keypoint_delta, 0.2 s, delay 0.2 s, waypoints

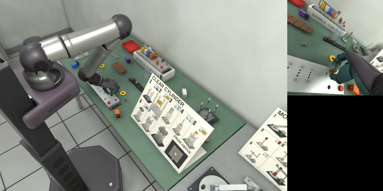R -198 955 871, 4 100 1, 92 -4 38, 24, tips 15 27 125, 24 67 125, 6 66 125, -10 41 66, -21 40 59. Base. Camera 1009, 0 75 66, 100 0 0

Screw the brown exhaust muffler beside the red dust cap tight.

R503499494526500475453500538t500499500i500501500m500500500r500500500l500500500
